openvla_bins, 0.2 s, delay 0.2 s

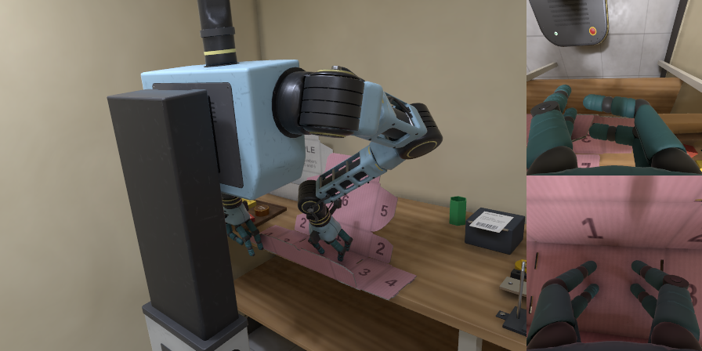R 201 209 1187, 36 70 62, 73 20 -65, 45, tips 19 -31 131, 19 31 131, -19 31 131, -19 -31 131. L -65 207 1281, 19 91 37, -67 -16 72, 25, tips 19 -24 104, 19 -65 131, -19 -64 131, -19 -21 100. Base. Camera 1410, -10 -95 -31

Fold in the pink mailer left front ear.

128 128 128 128 128 128 104 128 128 128 128 128 128 128 128 128 128 128 128 156 121 130 121 127 135 58 128 128 128 128 128 128 128 127 128 128 128 126 128 128 128
